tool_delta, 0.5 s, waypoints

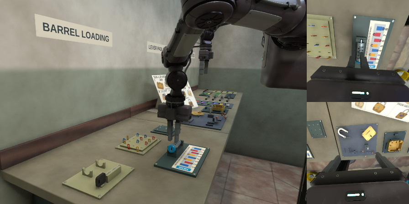R 294 38 1158, 0 100 0, 43 0 90, 110. L 78 257 669, 0 100 0, 90 0 -44, 13. Base. Camera 325, 0 19 98, 100 -3 0

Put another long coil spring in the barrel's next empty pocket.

R500501500500500500500 L640397501500500500500
